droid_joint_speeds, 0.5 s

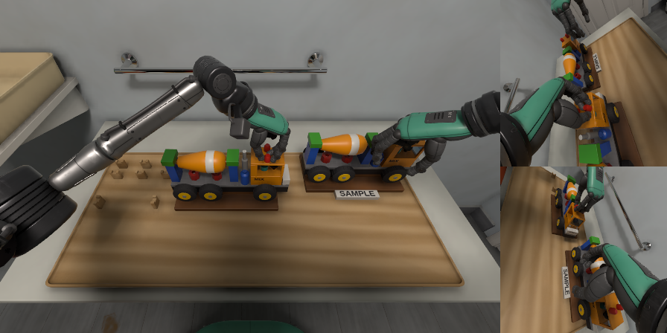R joints 60 88 -57 113 109 -56 -39, 439 -303 938, 1 -1 -100, 54 84 0, 50, tips 15 14 124, 23 79 125, 6 80 126, -10 40 66, -21 39 60. L joints 63 23 -57 96 68 -75 -16, 485 -41 914, 1 3 -100, -26 97 3, 8, tips 14 -32 124, 25 -57 126, 6 -54 125, -10 -43 56, -22 -41 51. Torso joints 245. Base. Head 0 43. Camera 135 0 1292, 64 0 -77, 0 -100 0

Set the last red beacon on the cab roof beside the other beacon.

[0.00, 0.00, 0.00, 0.00, 0.00, 0.00, 0.00, 0.48, 0.000, 0.000, 0.000, 0.000, 0.000, 0.000, 0.000, 0.000, 0.000, 0.000, 0.000, 0.000, 0.000, 0.000, 0.000, 0.02, 0.00, 0.02, 0.01, 0.02, -0.03, 0.01, 0.74, 0.001, 0.016, 0.001, -0.001, -0.019, -0.001, 0.000, -0.022, 0.000, 0.000, 0.005, 0.013, 0.001, 0.003, 0.010, 0.000, 0.000, 0.000, 0.000, 0.00, 0.00]
